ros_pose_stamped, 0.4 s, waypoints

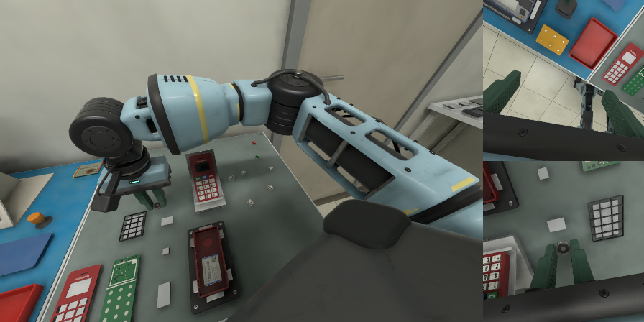R 508 -2 69, 1 0 -100, 31 95 0, 19. L 417 365 213, 0 0 -100, 0 -100 0, 110. Base. Head -35 43. Camera 214 -47 407, 60 -42 -68, -57 -82 0
right_pose: {position: {x: 0.5079, y: -0.0025, z: 0.0686}, orientation: {x: 0.158, y: 0.987, z: 0.001, w: 0.003}}
right_gripper: {position: 0.0191}
left_pose: {position: {x: 0.4169, y: 0.3645, z: 0.2132}, orientation: {x: 1.000, y: 0.000, z: 0.000, w: 0.000}}
left_gripper: {position: 0.1100}
base: {forward: 0.0000, left: 0.0000, turn_left: 0.000}
head: {pan: -0.609, tilt: 0.751}

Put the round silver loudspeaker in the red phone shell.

right_pose: {position: {x: 0.4140, y: -0.0298, z: 0.0640}, orientation: {x: 0.158, y: 0.987, z: -0.001, w: -0.002}}
right_gripper: {position: 0.0164}
left_pose: {position: {x: 0.4168, y: 0.3645, z: 0.2131}, orientation: {x: 1.000, y: 0.000, z: 0.000, w: 0.000}}
base: {forward: -0.0001, left: 0.0002, turn_left: 0.000}
